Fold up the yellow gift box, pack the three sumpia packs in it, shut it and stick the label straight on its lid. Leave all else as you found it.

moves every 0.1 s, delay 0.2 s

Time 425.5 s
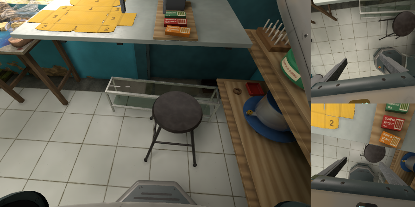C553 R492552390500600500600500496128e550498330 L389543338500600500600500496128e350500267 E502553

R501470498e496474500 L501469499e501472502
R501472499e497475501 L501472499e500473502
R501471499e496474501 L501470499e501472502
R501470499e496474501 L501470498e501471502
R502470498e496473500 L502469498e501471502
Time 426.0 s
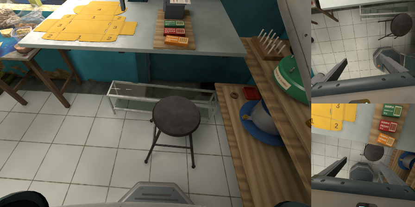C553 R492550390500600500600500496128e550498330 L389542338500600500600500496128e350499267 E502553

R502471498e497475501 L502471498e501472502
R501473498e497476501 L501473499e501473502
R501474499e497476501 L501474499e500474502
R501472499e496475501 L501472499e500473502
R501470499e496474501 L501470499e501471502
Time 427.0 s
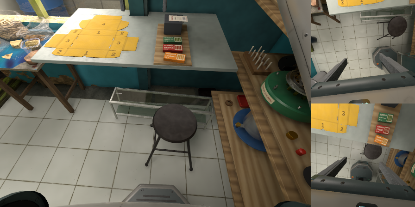C553 R492550390500600500600500496128e550498330 L389541338500600500600500496128e350499267 E502553

R501470499e495475501 L502470498e501472502
R501472498e496475501 L502471498e500472502
R501471498e496474501 L501471499e501472502
R501471498e496474501 L501471499e501472502
R501470498e496474501 L501470499e501471502
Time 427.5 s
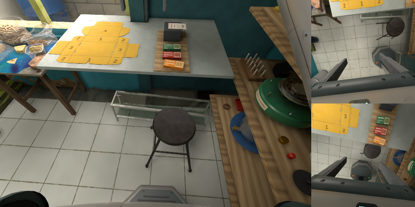C553 R492550390500600500600500496128e550498330 L389541338500600500600500496128e350499267 E502553

R501471498e496474501 L501470498e501471502
R501471498e496474501 L501471498e501471502
R502471498e496474501 L502470498e501471502
R502471499e496475501 L502471499e501472502
R502472499e496475501 L502471499e501472502
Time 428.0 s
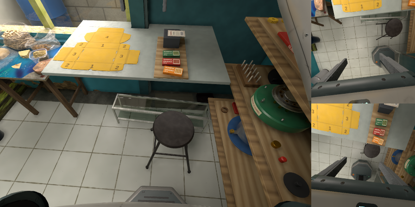C553 R492550390500600500600500496128e550498329 L389542338500600500600500496128e350499267 E502553

R501471499e495475501 L501470499e501472502
R501471498e495474501 L501470499e501472502
R501471498e496475501 L501471498e501472502
R501471498e496475501 L501471498e501472502
R502472498e496475501 L501472498e500472502
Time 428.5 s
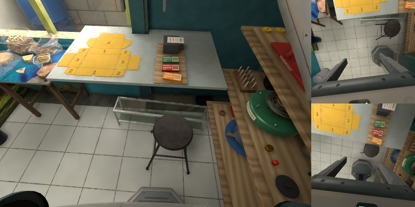C553 R492550390500600500600500496128e550498329 L389541338500600500600500496128e350499267 E502553

R502474498e497475501 L501474499e500473502
R502478498e498477502 L502477499e499475502
R501482498e498482502 L502482499e500480502
R501487498e497489502 L501486498e500486502
R501491498e496494501 L501491498
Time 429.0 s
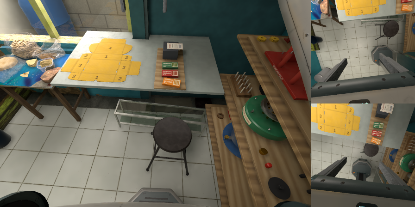C553 R492552390500600500600500496128e551499330 L389543338500600500600500496128e350500267 E502553

hold
hold
hold
hold
R502498499 B501501500
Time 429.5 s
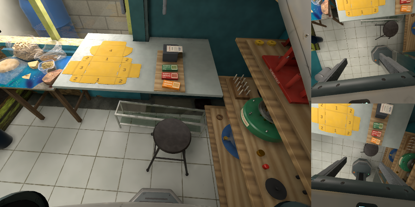C553 R492552390500600500600500496128e551500330 L389544338500600500600500496128e350501267 E502553

B503507500
B507516499
B512525499
B517533499
B520541498
B523547497
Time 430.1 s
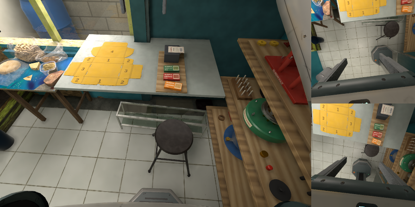C553 R491552391500600500600500496128e547500332 L389543339500600500600500496128e346502269 E502553

B525552498
B526555498
B527557497
B528557497
R502499498 L502498499 B527556498
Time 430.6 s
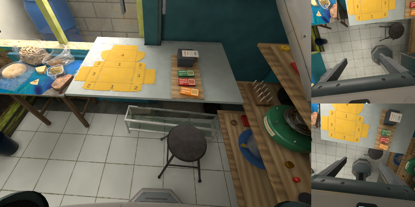C553 R492552390500600500600500496128e548500331 L389544338500600500600500496128e347502268 E502553

B526553498
B524549498
B521544498
B518537498
B514529499
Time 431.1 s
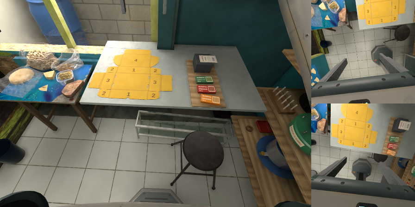C553 R492552390500600500600500496128e550499330 L389544338500600500600500496128e349501267 E502553

B510521499
B506512499
B503506500
B506508500
B513516499
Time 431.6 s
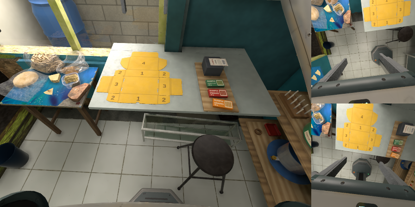C553 R493552390500600500600500496128e553499329 L390543338500600500600500496128e351501266 E502553

B522527498
B529536498
B535543498
B538547498
B539549497
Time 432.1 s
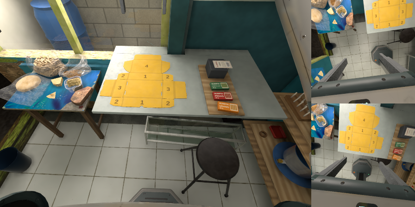C553 R491552391500600500600500496128e546501333 L389543339500600500600500496128e346501271 E502553

B538547497
B536544497
B532540498
B527533498
B520525498
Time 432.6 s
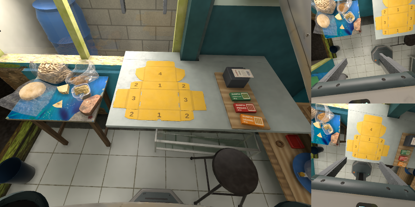C553 R492552390500600500600500496128e550499331 L389543338500600500600500496128e349501268 E502553

B513515499
B505506500
hold
hold
hold
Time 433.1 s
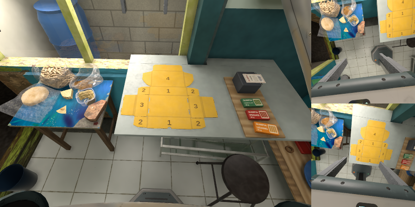C553 R493552389500600500600500496128e554499328 L390544337500600500600500496128e351501265 E502553

hold
hold
hold
hold
hold
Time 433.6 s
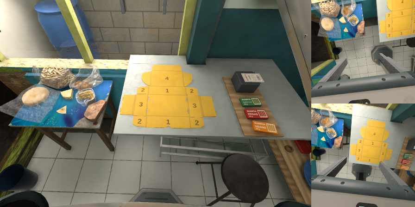C553 R492552390500600500600500496128e551500330 L389544338500600500600500496128e350501267 E502553

hold
hold
hold
R496503499499501503460 L502502501500500500460
R475518500495506517460 L511514508502503499460e498512512
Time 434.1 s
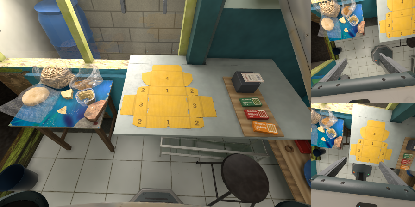C553 R492552390500600500600500496128e551500330 L389543338500600500600500496128e350501267 E502553

R452532502491513534460 L521527516504505499460e496522521
R439534505486520546460 L528538523505507498460e497524524
R437525508481525550460 L531542526505508498460
R445509511478529549460 L532543527505509497460
R455496514475531547460 L532543525506509497460
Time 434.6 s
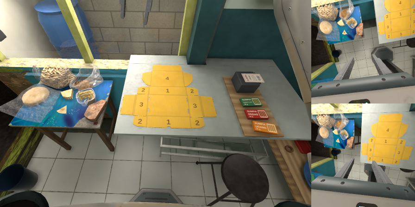C553 R477562391464593492592534480044e562514337 L395552344501600504600499491047e350507274 E502553

R469486519472533545484 L531544524506508497482
R482481526470533543500 L531544524506508497500e504517525
R498479534467533541500 L531544526506508497500
R511480542465533540500e537559497 L532544527506509497500
R525483548463533538500e537557493 L532544527506509497500
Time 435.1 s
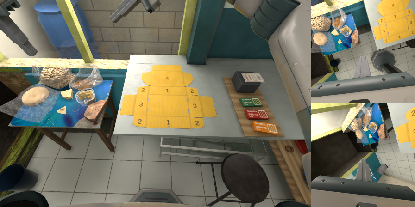C553 R460560399413549494539560430000e578540341 L408571355506599510598497478000e351513283 E502553

R537487551462533537500 L532543526507509497500
R549494552461532536500 L531543525507508497500
R559501553459531535500 L531543525507508497500e513511529
R569511553458530534500 L531544526506508497500
R576521551458528534500 L531544526506508497500
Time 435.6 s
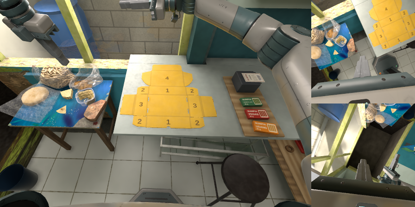C553 R472554419403504525476518405000e594561336 L420589366511598517594495466000e355517293 E502553

R582532547458527534500 L531544526506509498500
R586541542457527534500 L531544526506509498500
R588549535457526534500 L531543526506509497500e521518532
R589557527457525534500 L532543526506508497500
R588564519457524534500 L531543526506508497500
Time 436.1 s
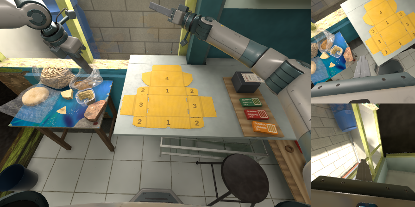C553 R503566439424489564451445433000e608580326 L433609377517596523589495454000e362524306 E502553

R587569511458524534500 L531543526507508498500
R583575503458524534500 L531544526506508498500
R580579494459524534500 L531544527506508497500e526528530
R575582485459525534500 L531543527506508497500e528527529
R570584476459525534500 L530543526507508497500
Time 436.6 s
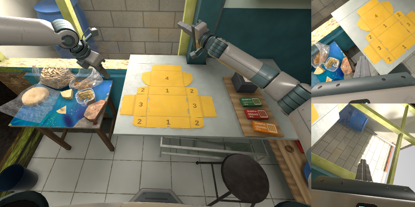C553 R539594446453507588478403496000e619592314 L445627389524593528583496444000e371534318 E502553

R563584467459526535500 L529542525506508498500
R557583459459526535500 L528540524506508498500
R547580451459527535500 L526537523506507498500
R539576446459527534500 L524534521505506498500
R527569441459527534500 L521530518505506498500e524528515
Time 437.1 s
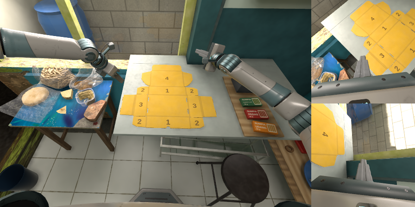C553 R566629435474542587535420549000e628600301 L458645399531590531575497434000e381546328 E502553

R517561439460527533500 L518527516504505498500e524524514
R506549441462526532500 L516523514504505498500
R498537447467523528500 L514520512503504499500
R494523464477516519500 L509513508
R495511480
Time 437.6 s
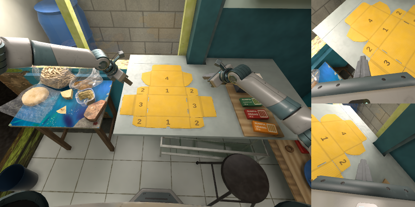C553 R576655411475573563582481555000e632605292 L466657407536587533569499428000e390556333 E502553

R497502493495503504500
hold
hold
hold
hold
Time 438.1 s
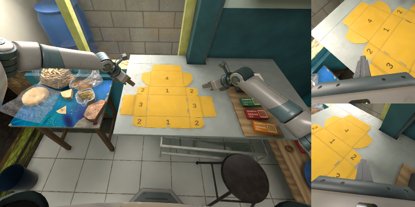C553 R574660405471579554588500547000e632606291 L468660409536587534568500427000e391557333 E502553

hold
R500498498 L500498497
hold
hold
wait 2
R500517498 L500517497
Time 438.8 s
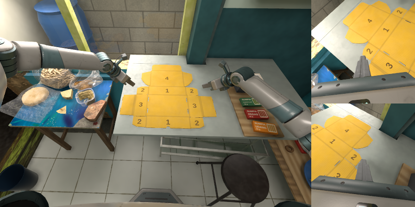C553 R574660405471579554588500547000e632606291 L468660408536587534568500427000e391557333 E502553

R500534497 L500534496501500500500
R499539497 L501539495
R499531497 L500531497
R499517495 L501517495e506512501
R498508489 L500508489e503504501
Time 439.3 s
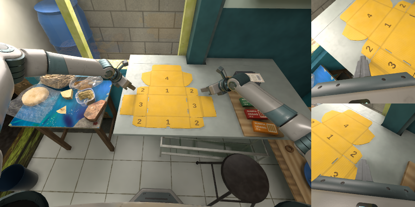C553 R574670404471579554588500547000e630610290 L468671407536587534568500427000e393564333 E502553

R495501475 L499501474
R491499460 L496499457
R488499448500499500500 L492499445500499500500
R486500443 L489500439
R486500442 L488500439
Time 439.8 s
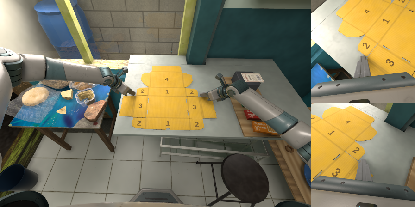C553 R572673393471579555588500547000e633612282 L467673396536587535569501427000e387565330 E502553

R487501444 L488500441499499499500
R488501448499499500500 L489500446e470509475
R490502454499498500500 L490500452e476508478
R491502462 L492500460e482505483
R494502470 L494500469500500500500
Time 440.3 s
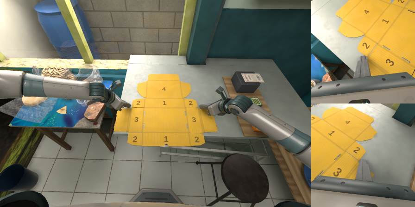C553 R567672372470578555588500548000e640613269 L462673374536586535570500428000e372569319 E502553

R495502480 L496500480
R497499488 L498497491
R494482492500500500500 L499482503500502499500
R489465491502500501500 L499466514502505496500
R476464477506500503500 L500467523504510492500
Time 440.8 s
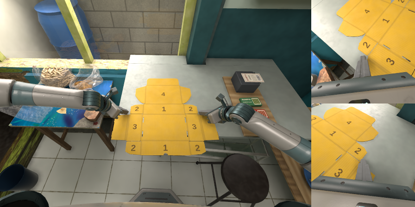C553 R565671364470579554587500549000e642613265 L461672366536586535570500428000e368570315 E502553

R465477461508500505500 L501478527506514488500
R462491455509500505500 L501490526506514488500
R466496460508500505500 L502495522506513489500
R471498466507500504500 L502498521506511490500
R474499469506500504500 L501498521506509491500e541456537
